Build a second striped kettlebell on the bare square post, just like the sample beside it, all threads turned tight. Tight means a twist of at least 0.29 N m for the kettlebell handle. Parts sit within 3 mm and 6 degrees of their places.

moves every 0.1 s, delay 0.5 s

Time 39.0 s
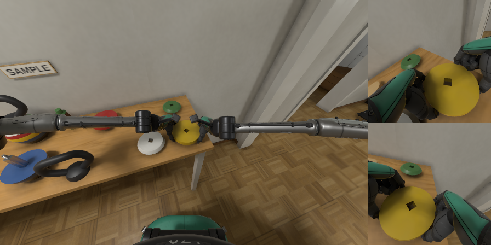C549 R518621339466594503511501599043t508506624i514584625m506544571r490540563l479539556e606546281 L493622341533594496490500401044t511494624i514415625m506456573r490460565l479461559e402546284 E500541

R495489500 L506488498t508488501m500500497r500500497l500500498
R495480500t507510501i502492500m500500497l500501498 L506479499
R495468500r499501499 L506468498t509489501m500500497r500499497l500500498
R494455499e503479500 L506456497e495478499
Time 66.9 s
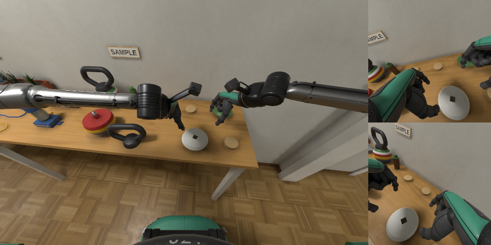C549 R533589337466594494483500599039t515510624i515584625m506544574r490540566l479539560e621533264 L500589331534594506517500401039t515490624i514416625m506457574r490460566l479461560e404532287 E500541

R500525499 L500525500
R499532500 L499532500
R499536500 L498535500e503515501
R499534500 L498533500e503513501
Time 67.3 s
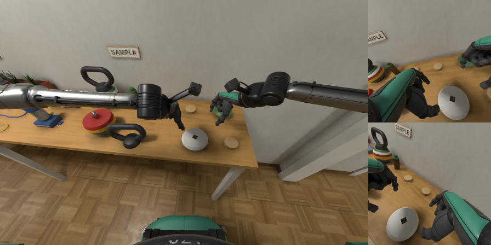C549 R533590337467594494483500599039t515510624i515584625m506544574r490540566l479539560e621533264 L500590331534594506517500401039t515490624i514416625m506457574r490460566l479461560e405533287 E500541

R499525499 L498526500e503511501
R500517499 L499518499
R500508500 L500508500
hold
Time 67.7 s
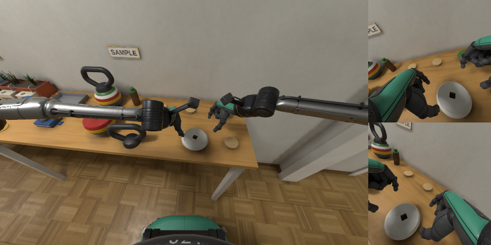C549 R532603337467594494483500599039t515510624i515584625m506544574r490540566l479539560e619538266 L499603332534594505517500401039t515490624i514416625m506457574r490460566l479461560e405539288 E500541

hold
hold
hold
hold
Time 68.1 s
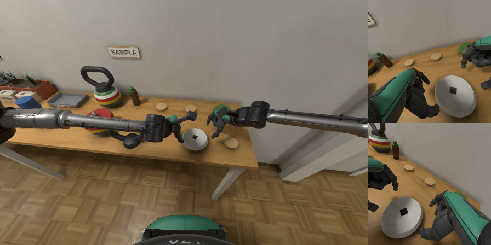C549 R532611337466594494483500599039t515510624i515584625m506544574r490540566l479539560e618541267 L499611332534594506517500401039t515490624i514416625m506457574r490460566l479461560e406543288 E500541

R501500499
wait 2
R500499500
hold
R500500500 L499500499
R499504498 L498504496
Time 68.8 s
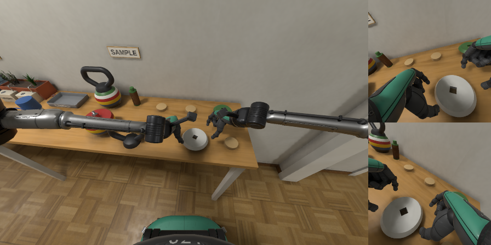C549 R532611337466594494483500599039t515510624i515584625m506544574r490540566l479539560e619541267 L499611332534594506517500401039t515490624i514416625m506457574r490460566l479461560e406543288 E500541

R499509495 L497509493
R499516496 L497516495
R500520498 L498520497
R500518499e496506504 L499519499
R500513500e497504503 L500514500
R499506500e498502502 L501506500
R497502499e499501502 L503501500
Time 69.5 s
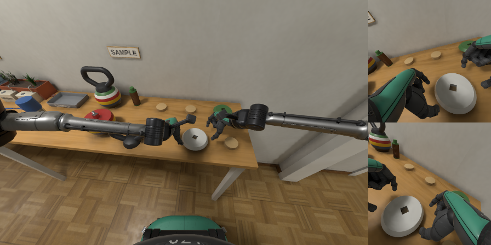C549 R532614336466594494483500599039t515510624i515584625m506544574r490540566l479539560e618543267 L498614330534594506517500401039t515490624i514416625m506457574r490460566l479461560e406545287 E500541

R494500498 L506500501
R491500498 L509500501
R489499498 L511499502e511498507
R489500498t500502500i501497500 L511499502t500498500i500504500
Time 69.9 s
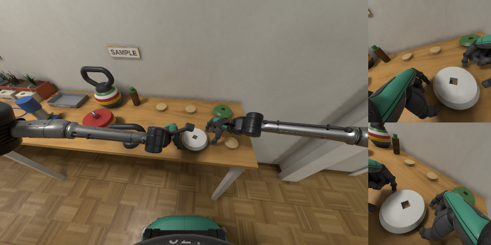C549 R532621336466594494483500599039t515510624i515584625m506544574r490540566l479539560e617545268 L498622330534594506517500401039t515490624i514416625m506457574r490460566l479461560e407548287 E500541

R492499498 L508499501i501503500
R495499499t504507500i501494500m500500498r500500498l500500498 Lt503493500i501507500m500500498r500500498l500500498
Rm500500497r500500497l500500497 L504499500m500500497r500500497l501500497
Rm500500497 Lm500500497
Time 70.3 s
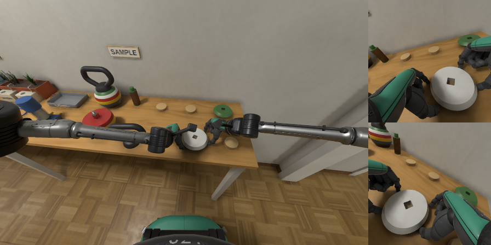C549 R529621335466594494483500599039t515510624i515584625m506544574r490540566l479539560e616545270 L501621330534594506517500401039t515490624i514416625m506457574r490460566l479461560e410548289 E500541

R496498499m500500497r500500497l501500497 Lm500500497r500500497l501499497
hold
Rm500500497r500500497l500501498 L503498500m500500497r500500497
R496494499 L503494500i502507500m500500497r500499498l500499498
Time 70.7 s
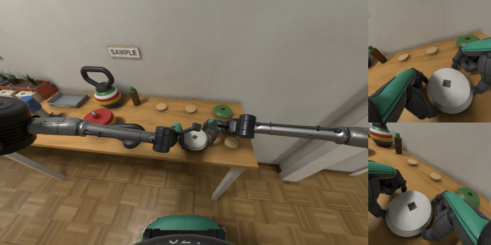C549 R527622335467594494484500599039t510509624i514583625m506544573r490540565l479539559e615546271 L503622330533594506517500402039t510490624i513417625m506457573r490460565l478461559e411549290 E500541

R496489499 L503489500
R496481500m500500499r499501499l500501499 L504482500
R496474499 L504475499
R496464499 L503463499e497481501
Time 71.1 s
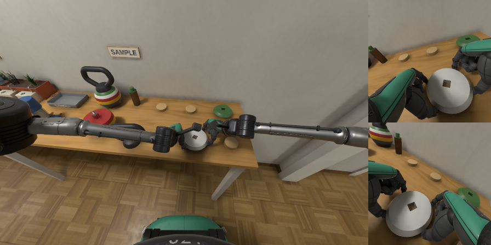C549 R527622335467594494484500599039t510510624i514583625m506544569r490540561l479539555e615546271 L503622330533594506517500402038t510490624i513417625m506456569r490460561l479460555e411549290 E500541

R495454499 L503454499e496476500
R496447501 L503448501e495474499
R494447504 L501448505500502500500e495475498
R488461517500502501500 L495460520500504500500e493481496
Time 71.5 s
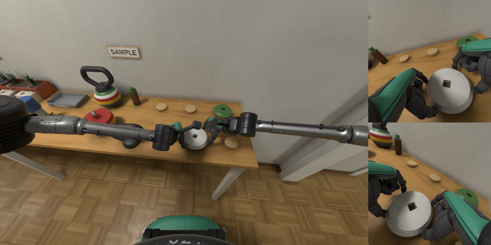C549 R527617335467594494484500599039t510510624i514583625m506544567r490541560l478540554e616543269 L503617330533594505517500402038t510490624i513417625m507456567r490459560l479459554e410546290 E500541

R481475532500505501500 L488474538501507499500e490488493
R477487541500507500500 L484486549500508499500e491494494
R476493545501507500500 L482492552500508499500e496497497
R476496544501507501500 L482495551501509499500e500499500
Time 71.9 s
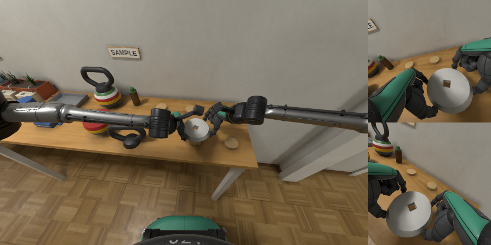C549 R527599336467594494484500599039t510510624i514583625m506544567r490541559l478541554e618536268 L502599331533594506517500402038t510490624i513417625m507457567r490459560l479459554e408536289 E500541

R476495543501508501500 L483494550502509499500e504499503
R477495541501507500500e463499526 L485494547502508499500e509501506
R479495538502506500500e464498521 L486494543501507499500e511502508
R482495529502505501500 L490495533501505499500e511502507
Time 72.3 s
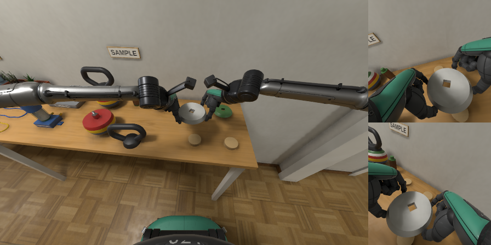C549 R521591350467594497492501600039t509509624i514583625m506544567r490541559l478541554e608534280 L496591347533594502509499400038t510490624i513417625m507457567r490459560l479459554e405533287 E500541

R487495519501504501500 L494495522502504499500
R492494509 L500495510
hold
hold
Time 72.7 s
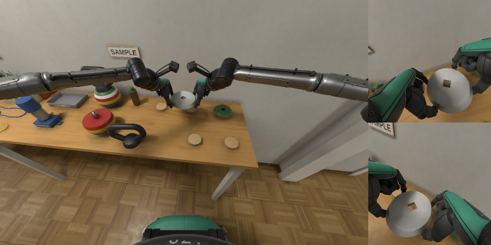C549 R512591368467594500503501600039t510509624i514583625m506544567r490541559l478541554e593534291 L488591369533594498497499400038t510489624i513417625m507457567r490459560l479459554e408533289 E500541

hold
hold
hold
L504495498 B502504508
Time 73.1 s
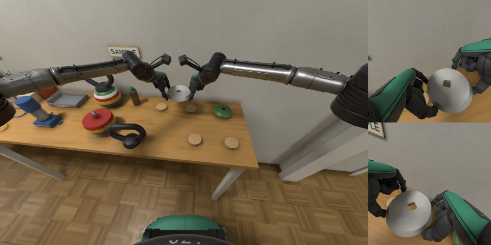C549 R509591376467594501507501600039t510509624i514583625m506544567r490541559l478541554e587534293 L484591377533594497493499400038t510489624i513417625m507457567r490459560l479459554e410534290 E500541

B506512523
B511521538
B514529551
B516534561
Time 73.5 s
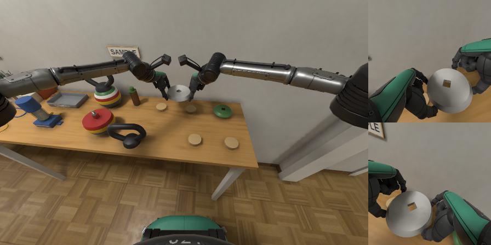C549 R509591376466594502507501600039t510509624i514583625m506544567r490541559l478541554e587534293 L484591377533594497493500400038t510489624i513417625m507457567r490459560l479459554e410534290 E500541

B517537567
B518538569
B517536567
B515532560
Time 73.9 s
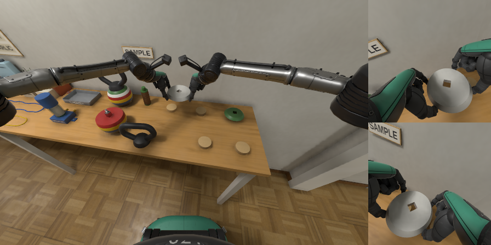C549 R509591376466594502507501600039t509509624i514583625m506544567r490541559l478541554e587534293 L484591377533594497493500400038t510489624i513417625m507457567r490459560l479459554e409534291 E500541

B513527549
B510520535
B506511520
hold
